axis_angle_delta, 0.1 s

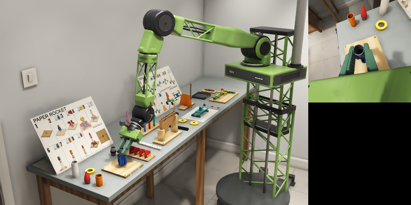R 1007 -2 86, 74 23 -63, 30 -95 0, 24. Base. Camera 1743 1394 874, -53 -78 -32, -82 57 -3

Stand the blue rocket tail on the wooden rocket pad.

position: 0.0 0.0 -0.5; gripper: 2.0
base: 0.0 0.0 0.0
